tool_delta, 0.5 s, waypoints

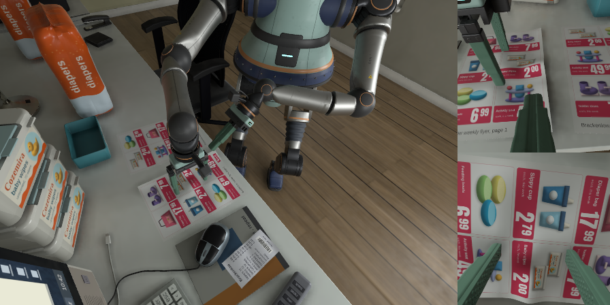R -84 618 389, 0 100 0, -83 0 -55, 80. L -23 582 503, -65 60 -46, -57 1 82, 0. Camera 645, 3 77 63, 100 -4 0

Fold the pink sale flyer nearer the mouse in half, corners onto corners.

R500500500500500500501 L500511570500499499500
